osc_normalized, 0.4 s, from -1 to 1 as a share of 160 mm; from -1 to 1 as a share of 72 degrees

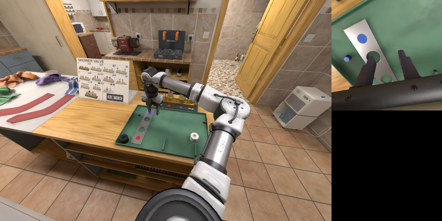R 706 214 936, 1 0 -100, -16 -99 0, 45. Base. Camera 251 21 1381, 72 19 -67, 25 -97 0

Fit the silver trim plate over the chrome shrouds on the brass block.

[-0.316, 0.233, -0.173, -0.002, -0.001, 0.112, 0.18, 0.000, 0.000, 0.000]
